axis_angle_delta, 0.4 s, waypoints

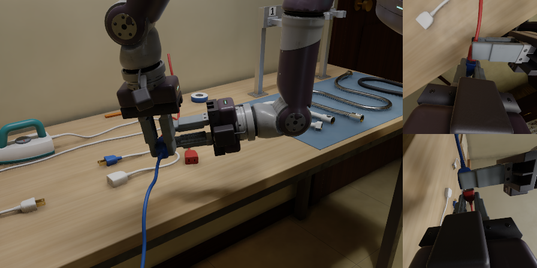R 515 87 909, 97 20 -16, 14 9 99, 23. L 520 133 906, -15 -8 -99, -99 -5 15, 20. Camera 350 728 1224, 15 -89 -43, -99 -17 -1

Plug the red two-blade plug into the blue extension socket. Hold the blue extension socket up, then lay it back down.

right position: 0.0 1.2 -0.1; rotation: 0.49 0.39 0.78 0.9; gripper: 0.0
left position: 0.0 -0.6 0.0; rotation: -0.68 -0.43 0.59 0.8; gripper: 0.0
